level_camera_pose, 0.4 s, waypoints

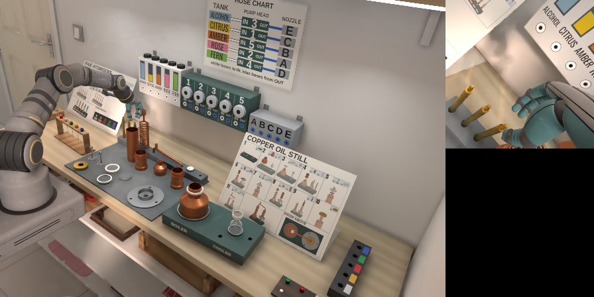R -339 661 1394, 0 100 0, 52 0 85, 27, tips 12 20 105, 20 59 105, 5 60 105. Base. Camera 1590, 4 49 87, 100 -9 0
R415665598500600500552500585027t500500500i500500500m500500500 B500500500

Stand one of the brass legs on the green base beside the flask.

R416680598500600500551500586027
